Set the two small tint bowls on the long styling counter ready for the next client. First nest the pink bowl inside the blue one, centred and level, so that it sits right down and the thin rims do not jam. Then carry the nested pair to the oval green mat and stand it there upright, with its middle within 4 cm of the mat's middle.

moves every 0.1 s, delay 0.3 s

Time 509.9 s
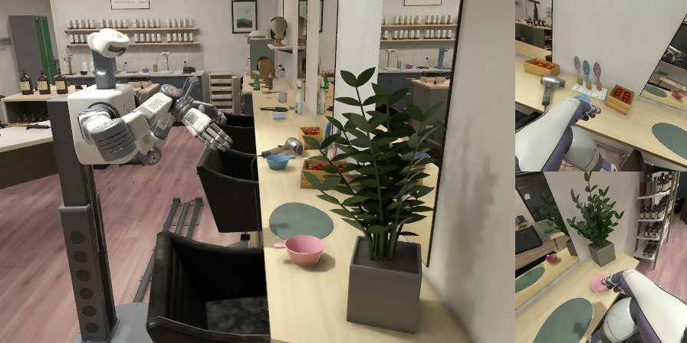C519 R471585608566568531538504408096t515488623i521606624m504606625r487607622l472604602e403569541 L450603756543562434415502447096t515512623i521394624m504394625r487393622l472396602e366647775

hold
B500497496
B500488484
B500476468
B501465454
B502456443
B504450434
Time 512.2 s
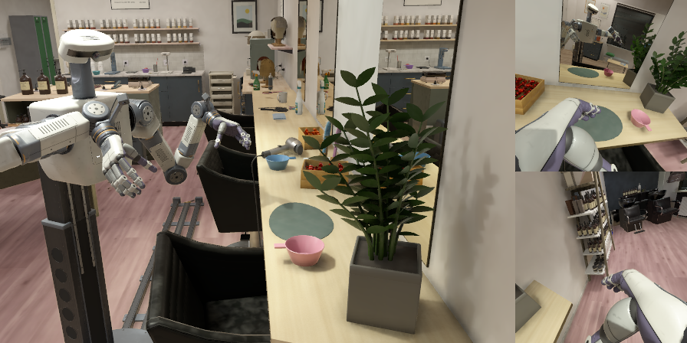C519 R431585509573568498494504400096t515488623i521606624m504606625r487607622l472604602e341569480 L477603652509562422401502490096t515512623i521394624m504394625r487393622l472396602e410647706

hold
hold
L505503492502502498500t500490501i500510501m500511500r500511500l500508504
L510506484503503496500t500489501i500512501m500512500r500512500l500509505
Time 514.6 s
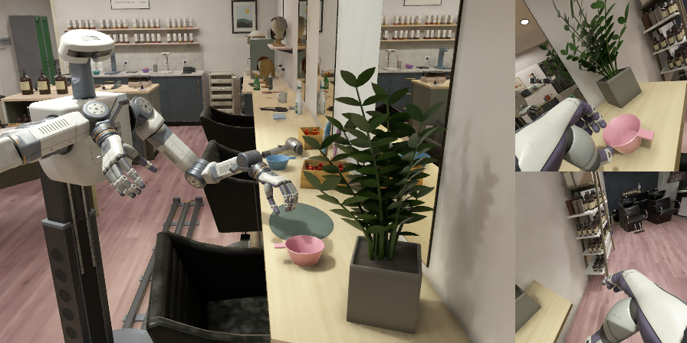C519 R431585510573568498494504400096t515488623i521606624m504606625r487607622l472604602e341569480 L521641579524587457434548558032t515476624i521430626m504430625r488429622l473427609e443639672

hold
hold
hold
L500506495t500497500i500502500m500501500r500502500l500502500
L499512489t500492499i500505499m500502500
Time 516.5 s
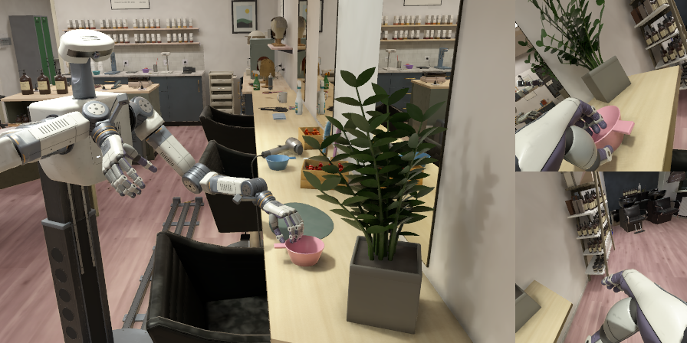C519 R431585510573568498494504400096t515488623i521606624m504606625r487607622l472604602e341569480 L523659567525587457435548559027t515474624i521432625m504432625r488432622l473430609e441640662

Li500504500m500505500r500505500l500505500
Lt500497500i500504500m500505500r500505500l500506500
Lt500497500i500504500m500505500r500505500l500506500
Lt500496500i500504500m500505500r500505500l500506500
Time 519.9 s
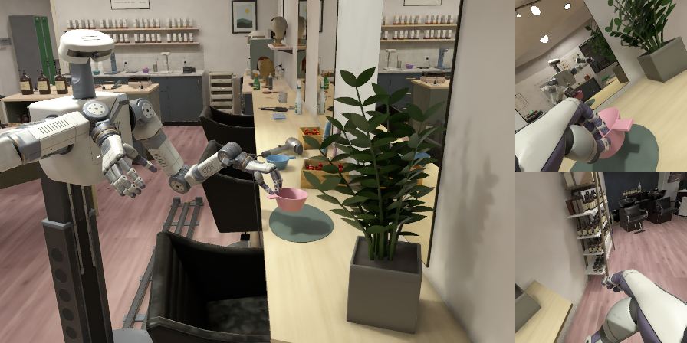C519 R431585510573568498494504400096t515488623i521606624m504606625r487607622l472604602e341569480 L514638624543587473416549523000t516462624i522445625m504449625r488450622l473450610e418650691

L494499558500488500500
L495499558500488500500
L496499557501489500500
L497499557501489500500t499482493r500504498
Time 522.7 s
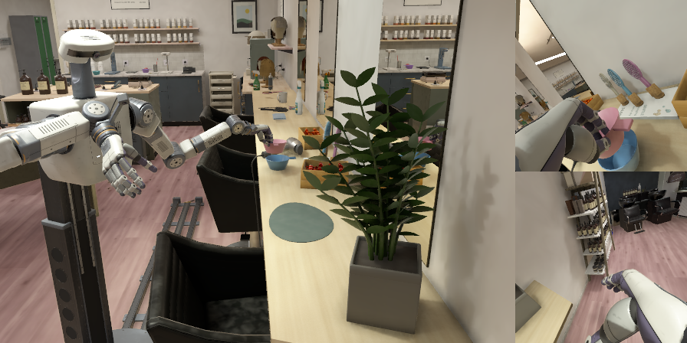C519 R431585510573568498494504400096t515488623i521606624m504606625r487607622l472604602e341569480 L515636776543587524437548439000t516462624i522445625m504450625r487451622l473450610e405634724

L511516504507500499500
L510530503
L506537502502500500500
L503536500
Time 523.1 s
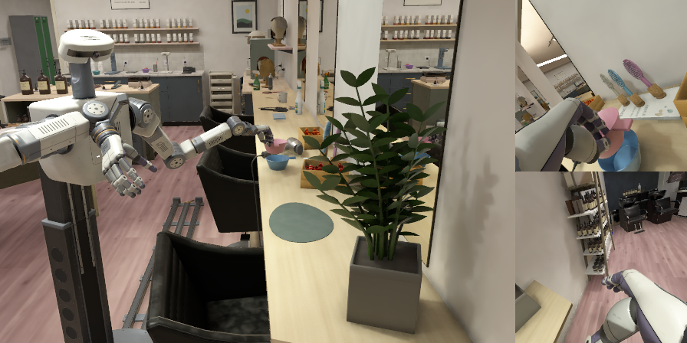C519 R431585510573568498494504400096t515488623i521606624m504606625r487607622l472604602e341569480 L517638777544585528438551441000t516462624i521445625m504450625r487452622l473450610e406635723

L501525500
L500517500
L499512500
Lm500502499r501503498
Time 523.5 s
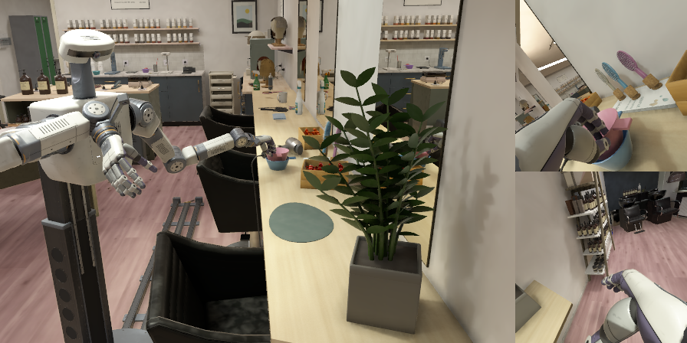C519 R431585510573568498494504400096t515488623i521606624m504606625r487607622l472604602e341569480 L519652777544585529438552442000t516462624i520445625m505450625r487452622l473450610e407639719

hold
L500500500
hold
hold
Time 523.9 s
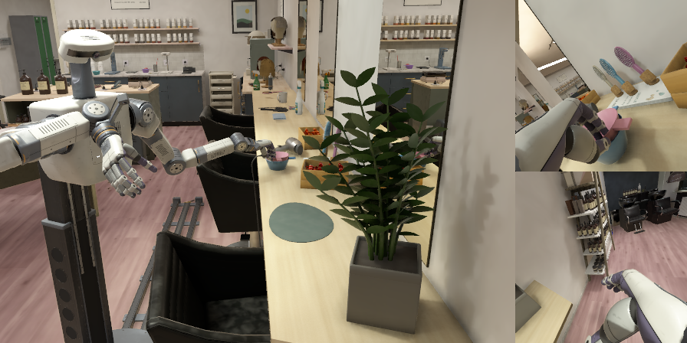C519 R431585510573568498494504400096t515488623i521606624m504606625r487607622l472604602e341569480 L519655777544585529438552442000t516462624i520445625m505449625r488452621l473450610e407640718

Lt499491497i500506498m500501500r500502499
Lt500501500i500501500m500501500r500501500
Lt500502500i500498500m500498500r500498500l500498500
Lt500504500i500496500m500496500r500496500l500495500
Lt499510500i500488500m500485500r500484500l500487500
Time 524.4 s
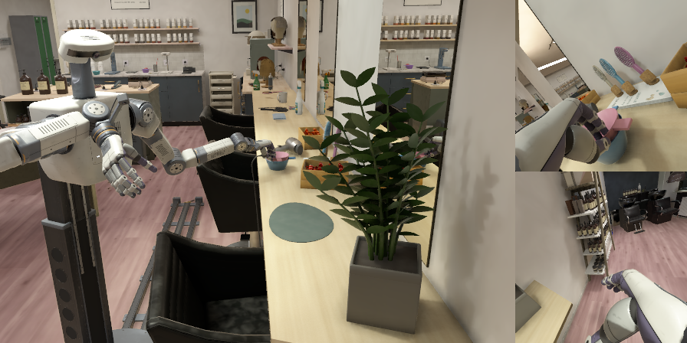C519 R431585510573568498494504400096t515488623i521606624m504606625r487607622l472604602e341569480 L519655777544585529438552442000t516462624i520445625m505449625r487451621l473450610e407640718

Lt499512500i500487499m500486500r500482501l500482500
Lt499508500i500492500m500489500r500487500
Lt500502500i501498500r500494500
hold
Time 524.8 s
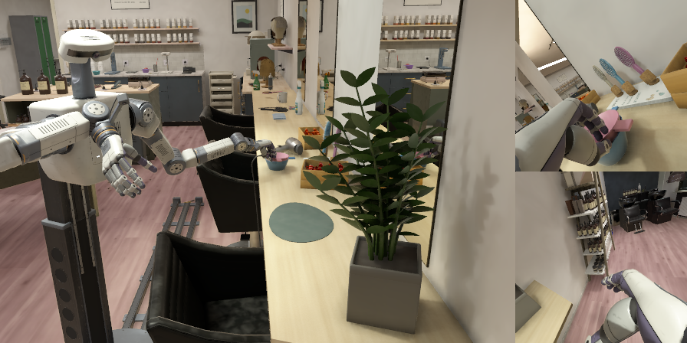C519 R431585510573568498494504400096t515488623i521606624m504606625r487607622l472604602e341569480 L519655777544585529438552442015t515469624i520437626m504441625r487442622l473442610e407640718

Lr500499500
L500503500
L500508499501500502500
L500513498501500503500
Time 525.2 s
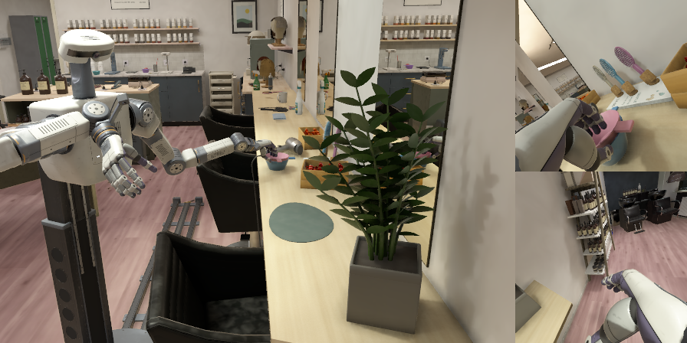C519 R431585510573568498494504400096t515488623i521606624m504606625r487607622l472604602e341569480 L519655777544585529438552442026t515474624i521432625m504433625r487433622l473431610e407640718

L500514498501500503500
L500511499501500502500
hold
hold
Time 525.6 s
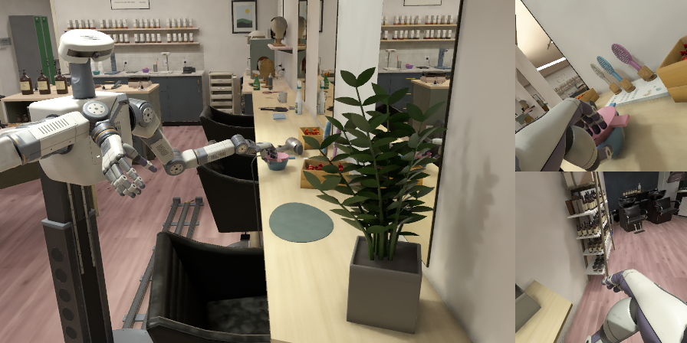C519 R431585510573568498494504400096t515488623i521606624m504606625r487607622l472604602e341569480 L519659777542586530436551443026t515474624i521432625m504433625r487432622l473431610e407640717

hold
Lt500496500i500505500m500504500r500505500l500505500
hold
Li500505500m500505500r500505500l500505500
Lt500497500i500506500m500505500r500506500l500506500
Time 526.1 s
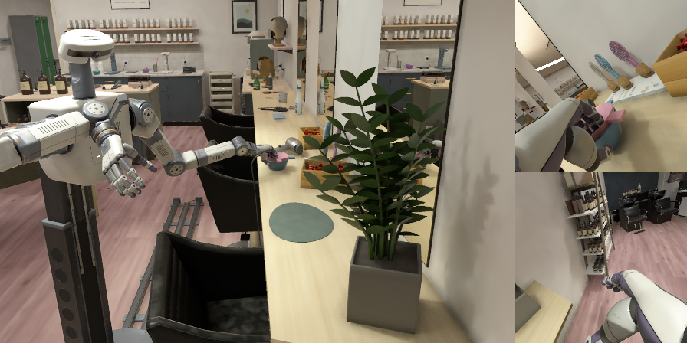C519 R431585510573568498494504400096t515488623i521606624m504606625r487607622l472604602e341569480 L519660777541586531436551443026t515473624i521432625m504433625r487432622l473431610e407641716

Lt500497500i500501500m500505500r500506500l500506500
Lt500497500m500505500r500506500l500506500
Lt500497500m499505500r500506500l500506500
Lt500496500i500499500m499505500r500506500
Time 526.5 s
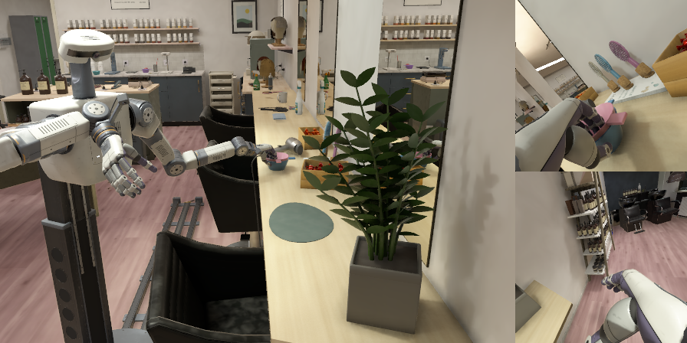C519 R431585510573568498494504400096t515488623i521606624m504606625r487607622l472604602e341569480 L519660777541586531436551443015t515469624i521438626m505439625r487440622l473438610e407641716

Lm500505500r500505500l500500499
Lt499496500m500505500
Lt500499500i500502500m501500500r500500499l500501500
Lt500492497i499506498m500501498r500499500l500500501
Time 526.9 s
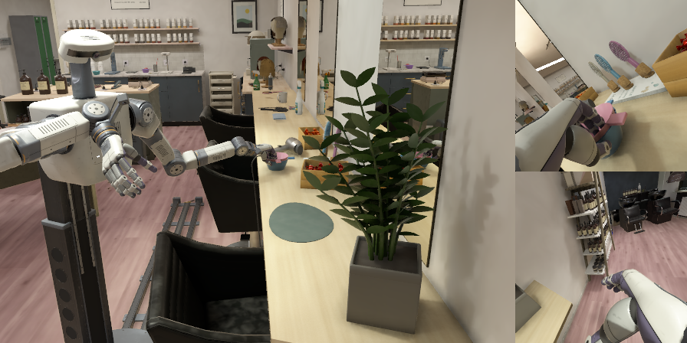C519 R431585510573568498494504400096t515488623i521606624m504606625r487607622l472604602e341569480 L519660777541586531436551443009t516465624i521437626m504446625r487447622l472444610e407641716

Lt501484494i499510497m500503497r500499500l500501500
Lt502479491i499512496m500506497l500502499
Ll500503499
Ll500502499
Li500512496m501506497
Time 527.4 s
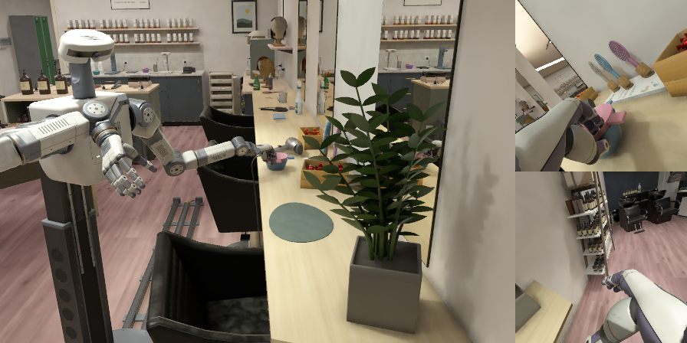C519 R431585510573568498494504400096t515488623i521606624m504606625r487607622l472604602e341569480 L519661777541586531436551443004t516462623i521439625m504447625r487448622l472443609e407641716

Lt501482493
Ll500501500
hold
hold
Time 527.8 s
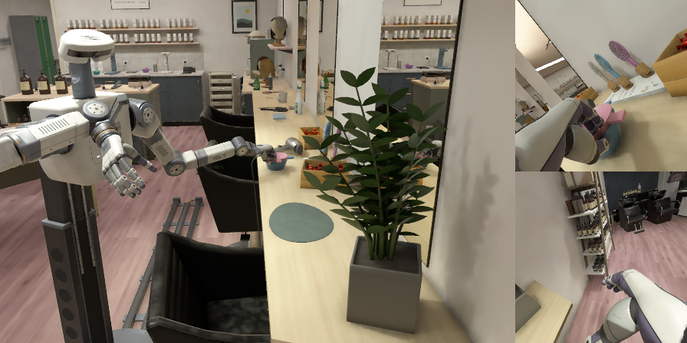C519 R431585510573568498494504400096t515488623i521606624m504606625r487607622l472604602e341569480 L519661777541586531436551443003t516462623i521439625m504448625r487448622l473444609e407641716

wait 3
Li499511496
hold
hold
Ll500502500
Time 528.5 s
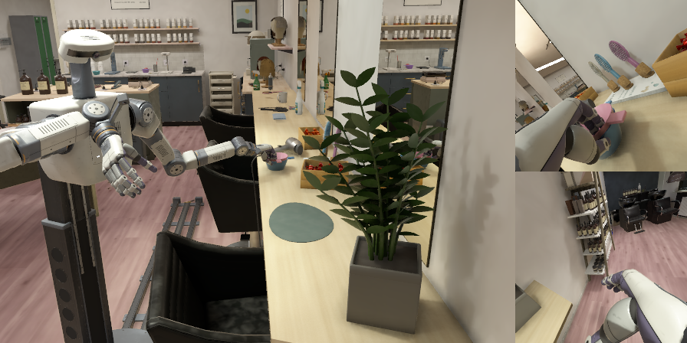C519 R431585510573568498494504400096t515488623i521606624m504606625r487607622l472604602e341569480 L519660777541586531436551443003t516462623i521439625m504448625r487448622l473444609e407641716

Lt500481492
hold
Li500511496l500502499
hold
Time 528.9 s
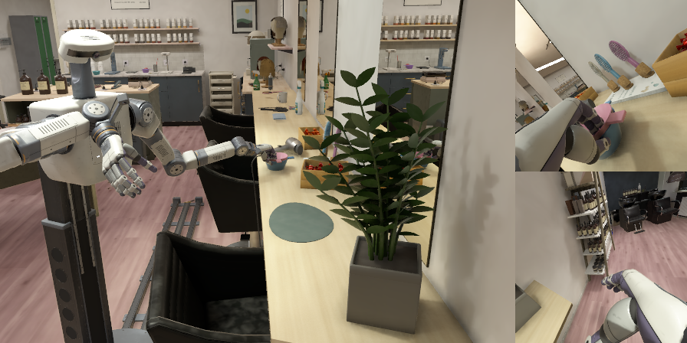C519 R431585510573568498494504400096t515488623i521606624m504606625r487607622l472604602e341569480 L519660777541586531436551443003t516462623i520439625m504448625r487448622l473444609e407641716

Lm500505498
hold
Ll500501500
hold
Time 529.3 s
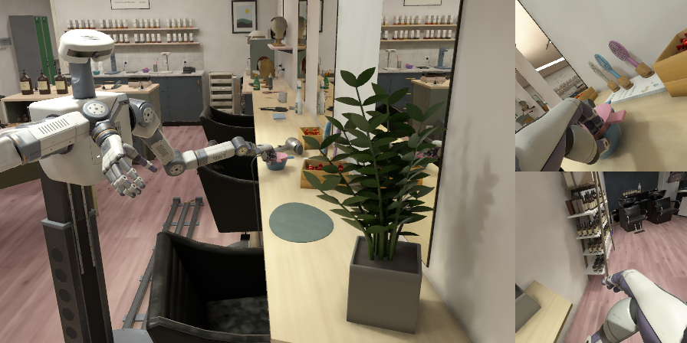C519 R431585510573568498494504400096t515488623i521606624m504606625r487607622l472604602e341569480 L519660777541586531436551443003t516462623i520439625m504448625r487448622l473445609e407641716

hold
hold
Ll500502499
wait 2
Ll500501500
Lt499482492
hold
Lt499482493
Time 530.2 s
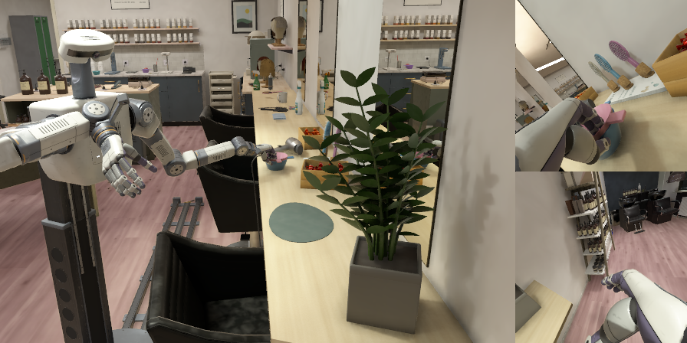C519 R431585510573568498494504400096t515488623i521606624m504606625r487607622l472604602e341569480 L519660777541586531436551443003t516462623i520439625m504448625r487448622l473445609e407641716

Ll500502499
hold
hold
Ll500501500
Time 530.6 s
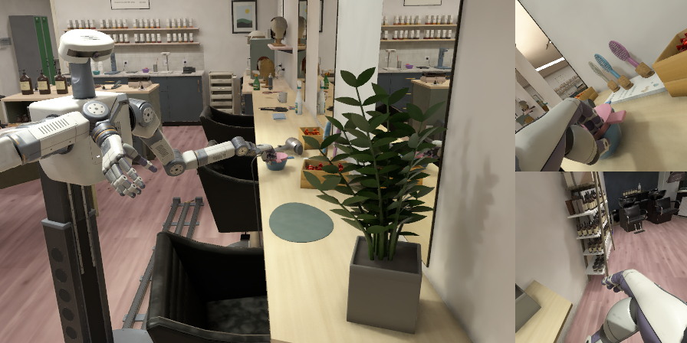C519 R431585510573568498494504400096t515488623i521606624m504606625r487607622l472604602e341569480 L519660777541586531436551443003t516462623i520439625m504448625r487448622l472445609e407641716

hold
hold
hold
L500490500500501500500l500502499
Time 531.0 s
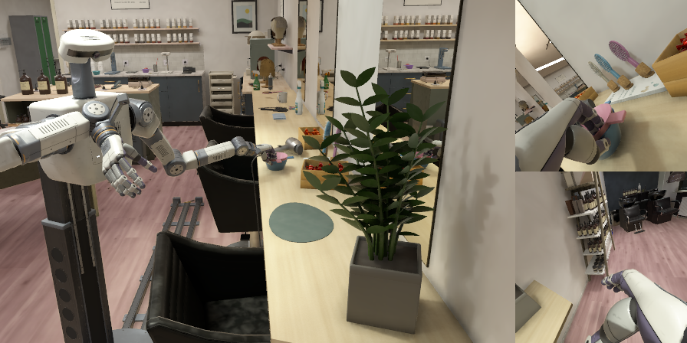C519 R431585510573568498494504400096t515488623i521606624m504606625r487607622l472604602e341569480 L519661777541586531436551443003t516462624i520439625m504448625r487448622l472445609e407641716

L499479498500503500500e492491514
L498467490500506500500
L496462478500508500500l500501500
L495465464500509500500
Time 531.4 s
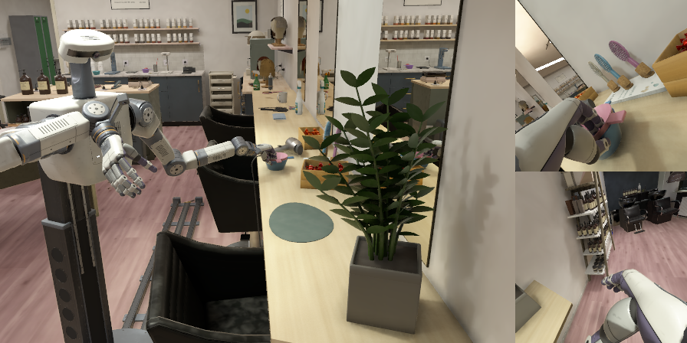C519 R431585510573568498494504400096t515488623i521606624m504606625r487607622l472604602e341569480 L519658777541586530435551443003t516462624i520439625m504448625r487448622l472445609e406639719

L494474452500509500500
L493484446500510500500l500502499
L493490443500510500500
L492494443500510500500e485507494
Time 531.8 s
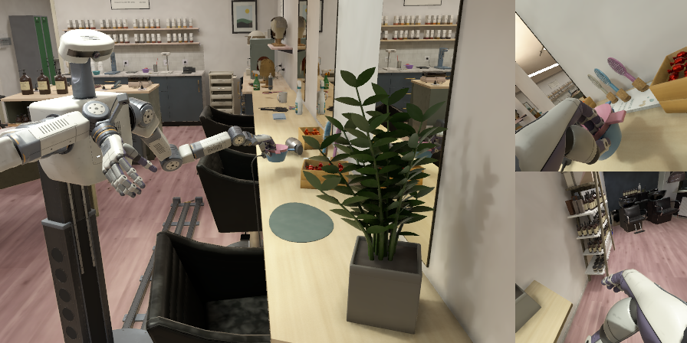C519 R431585510573568498494504400096t515488623i521606624m504606625r487607622l472604602e341569480 L517644766544586526429551451003t516462624i520439625m504448625r487448622l472445609e400638722

L493495443500510500500l500501500
L494496443499510500500
L497497442499509500500
L499499442500509500500t499482493l501502499
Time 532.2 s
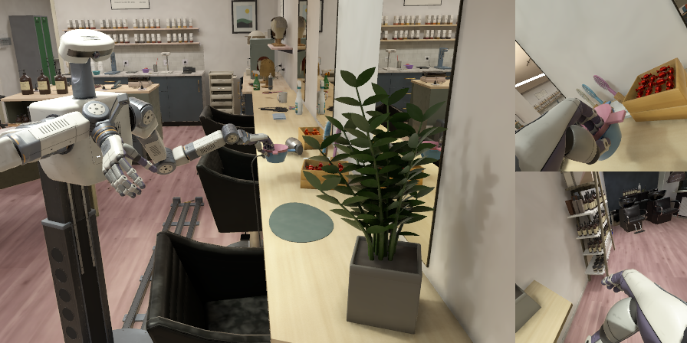C519 R431585510573568498494504400096t515488623i521606624m504606625r487607622l472604602e341569480 L513640743547586520423551461003t516462624i520439625m504448625r487448622l472445609e394641720

L501501443500510500500
L503503443500510500500e504506491
L505503442500510500500i500511497l500501500
L506503443499510500500
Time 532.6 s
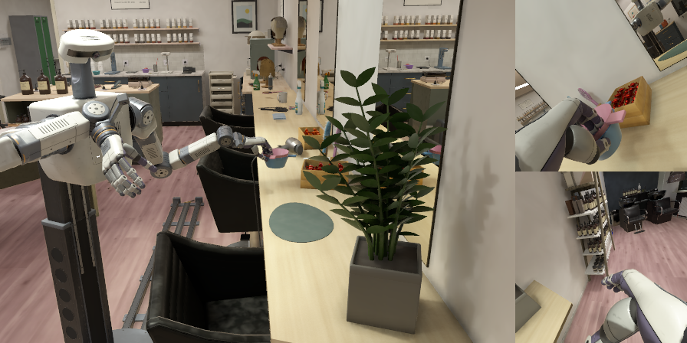C519 R431585510573568498494504400096t515488623i521606624m504606625r487607622l472604602e341569480 L512639719549586514419551471003t516462624i520439625m504448625r487448622l473445609e393645715

L507505443499510500500l499501500
L509506444500510500500i500511496
L510507443500510500500t498482493l500502499
L510507444500509500500
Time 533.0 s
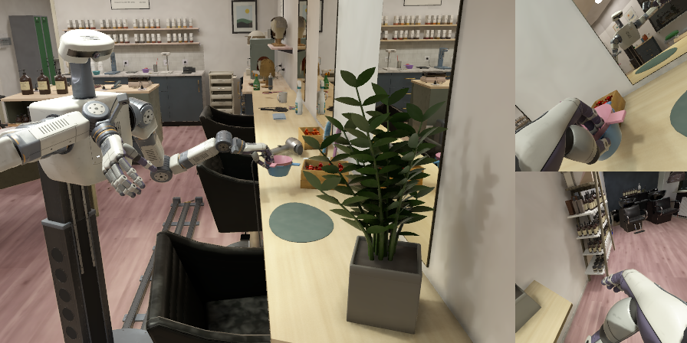C519 R431585510573568498494504400096t515488623i521606624m504606625r487607622l472604602e341569480 L513641695550586506416551483003t516462624i521439626m504448625r487448622l473444609e397647710

L511507444500509499500i500510496
L512508444500510499500
L513509445500510500500e520503481
L514509444499510500500i500510497e522502480
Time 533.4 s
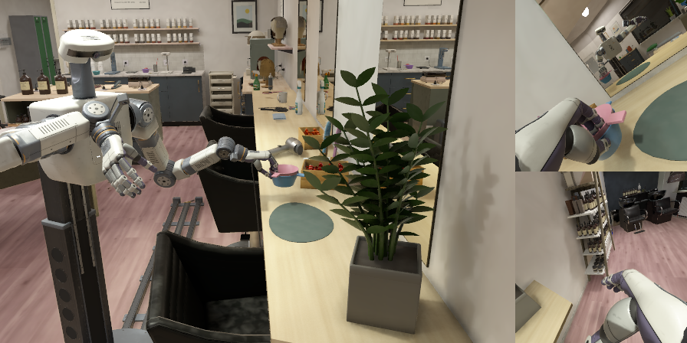C519 R431585510573568498494504400096t515488623i521606624m504606625r487607622l472604602e341569480 L517644672551586500414551494004t516462624i521440625m504448625r487448622l472445609e404651701

L514509446499510500500
L514509449500509500500
L513509453500508500500
L510507464500506500500
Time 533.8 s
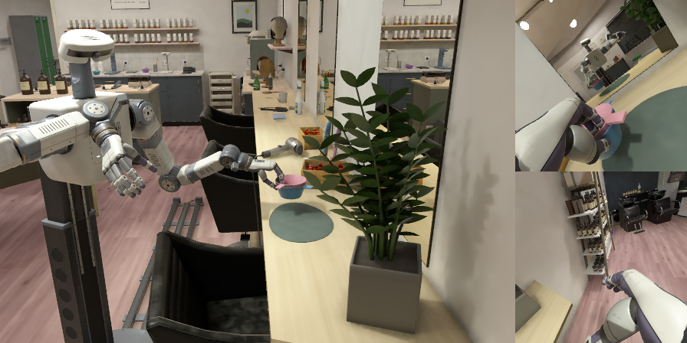C519 R431585510573568498494504400096t515488623i521606624m504606625r487607622l472604602e341569480 L521648649550586493414551506004t516462624i522439625m504448625r487448622l473445609e412652692

L506504475500505499500
L503501488
L501501496
L500500500
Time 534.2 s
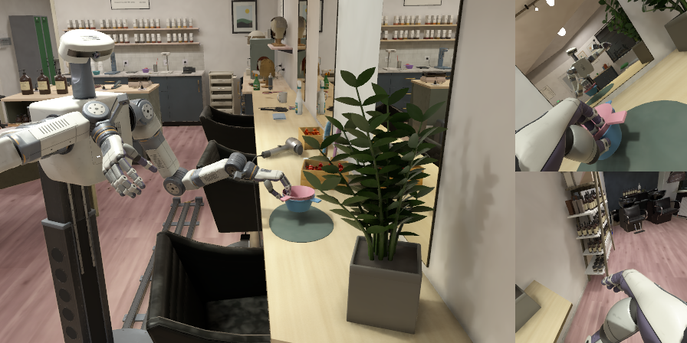C519 R431585510573568498494504400096t515488623i521606624m504606625r487607622l472604602e341569480 L526651631549586488415550515004t516462624i522439625m504448625r487448622l473445609e418652684

hold
hold
L500506498500500501500
L501512496
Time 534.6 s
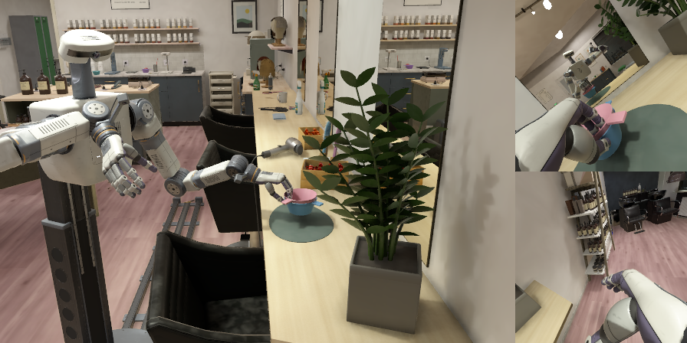C519 R431585510573568498494504400096t515488623i521606624m504606625r487607622l472604602e341569480 L526651629550586487416551516004t516462624i522439625m504448625r487448622l473445609e418652684

L501516494500500501500
L500516495
L500513498t499481493
L500510500
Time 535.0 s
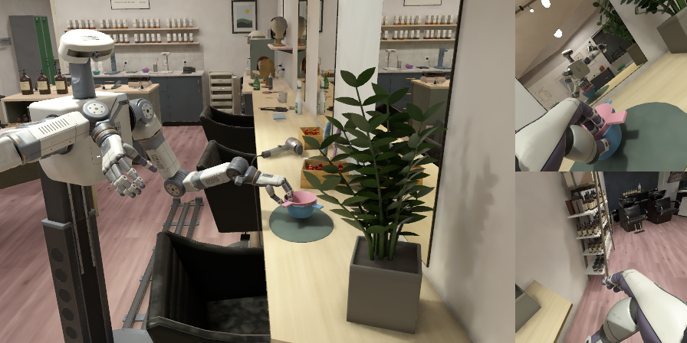C519 R431585510573568498494504400096t515488623i521606624m504606625r487607622l472604602e341569480 L527655628548587487415550516004t516462624i522439625m504448625r487448622l473445609e417653682

L500505500
Lt499481492
hold
hold
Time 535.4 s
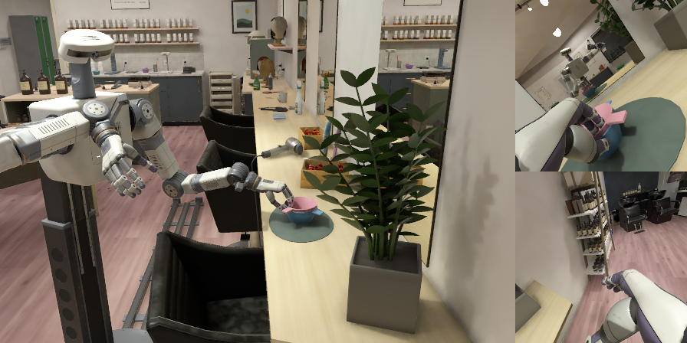C519 R431585510573568498494504400096t515488623i521606624m504606625r487607622l472604602e341569480 L527660627548587487415550516004t516462624i522439625m504448625r487448622l473445609e416653681

Lt499491497i500505498m500502499l500501500
Lt500501500i500501500m500501500l499500500
Lt500502500i500498500m500498500r500498500l500498500
Lt500504500i500496500m500496500r500495500l499495500
Lt499510500i500489500m500487500r500489500l498487500
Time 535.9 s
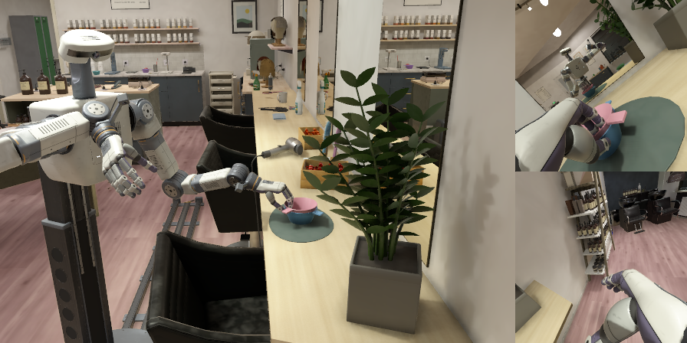C519 R431585510573568498494504400096t515488623i521606624m504606625r487607622l472604602e341569480 L527660627548587487415550516004t516463624i522439625m504448625r487448622l473444609e416653681

Lt499511500i500489500m500488500l500489500
Lt499507500i499496500m500489500r500492500l500491500
Li499502500r500493500l501496500
hold
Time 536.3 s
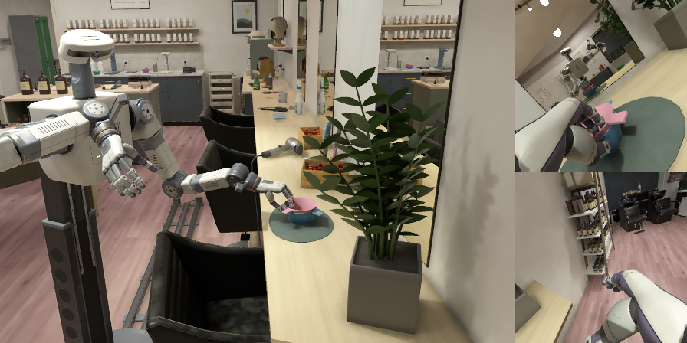C519 R431585510573568498494504400096t515488623i521606624m504606625r487607622l472604602e341569480 L527659627548587487415550516019t516470624i522432626m504440625r487441622l472436609e416653681

hold
L499496500i500501500
L497488501
L494476501
